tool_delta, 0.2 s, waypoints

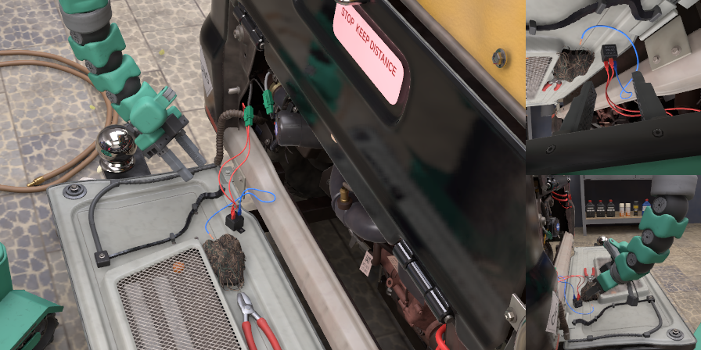R -74 1124 1383, 68 66 -33, 45 -1 90, 44. Camera 1242, 4 63 77, 100 -6 0

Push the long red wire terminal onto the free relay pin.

R500497485497503497500
